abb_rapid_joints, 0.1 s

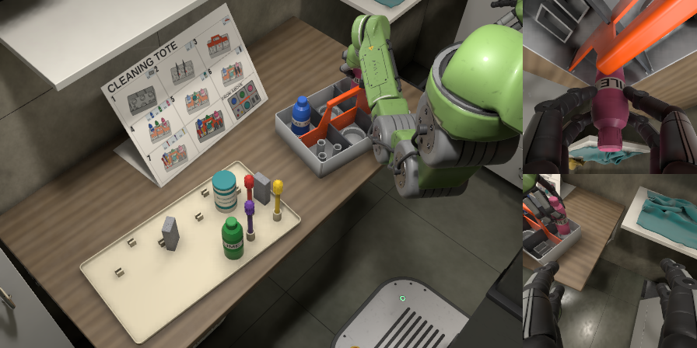R joints 79 -15 38 99 112 -146 69, 326 -489 259, 73 15 -67, 36 -92 18, 126, tips 18 -74 147, 18 74 147, -18 74 147, -18 -74 147. L joints -42 18 27 53 32 -84 -81, 517 -244 133, 26 -40 -88, 84 54 0, 31, tips 19 23 146, 18 -24 146, -18 -24 145, -18 24 146. Torso joints 833. Base. Camera -79 778 1204, 41 -43 -80, -73 -68 -1
T_ROB_R: MoveAbsJ [79.3,-14.5,37.5,99.3,111.7,-145.9,68.8], vmax, fine, tool0;
T_ROB_R: g_MoveTo 126.1;
T_ROB_R: Set_thumb [18.4,-73.8,146.7];
T_ROB_R: Set_index [18.4,73.7,146.7];
T_ROB_R: Set_middle [-18.4,73.7,146.7];
T_ROB_R: Set_ring [-18.4,-73.7,146.7];
T_ROB_L: MoveAbsJ [-42.4,17.6,27.4,53.5,31.8,-83.9,-81.3], vmax, fine, tool0;
T_ROB_L: g_MoveTo 30.9;
T_ROB_L: Set_thumb [19.0,23.4,145.8];
T_ROB_L: Set_index [18.4,-23.5,145.7];
T_ROB_L: Set_middle [-18.4,-23.7,145.5];
T_ROB_L: Set_ring [-18.4,24.3,145.6];
Set_torso [833.4];
Set_base [0.0,0.0,0.0];

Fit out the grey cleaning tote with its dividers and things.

T_ROB_R: MoveAbsJ [79.4,-14.5,37.5,99.2,111.8,-145.9,68.8], vmax, fine, tool0;
T_ROB_R: Set_index [18.4,73.6,146.7];
T_ROB_R: Set_middle [-18.4,73.6,146.7];
T_ROB_L: MoveAbsJ [-42.4,17.7,26.4,53.0,31.1,-82.0,-82.1], vmax, fine, tool0;
T_ROB_L: g_MoveTo 16.4;
T_ROB_L: Set_thumb [18.0,8.8,140.4];
T_ROB_L: Set_index [18.4,-1.8,137.6];
T_ROB_L: Set_middle [-18.4,-2.9,138.5];
T_ROB_L: Set_ring [-18.4,2.6,137.2];
Set_base [0.1,-0.1,0.0];
